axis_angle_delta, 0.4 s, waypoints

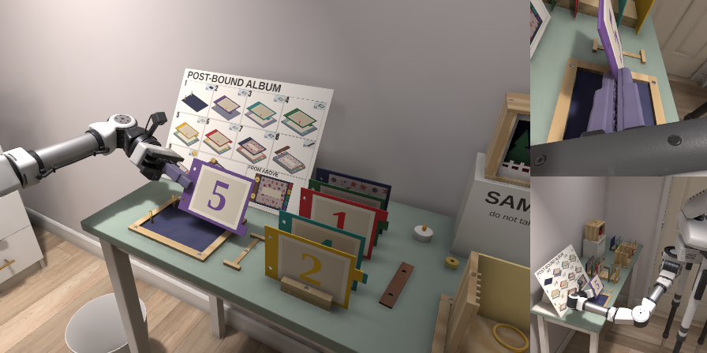R 690 40 93, -27 -91 -30, -86 9 50, 1. Base. Camera 131 -333 468, 83 29 -48, 34 -94 1

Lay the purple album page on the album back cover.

position: -0.6 4.1 -1.6; rotation: 0.32 0.94 0.11 30.0; gripper: 0.0
base: 0.0 0.0 0.0
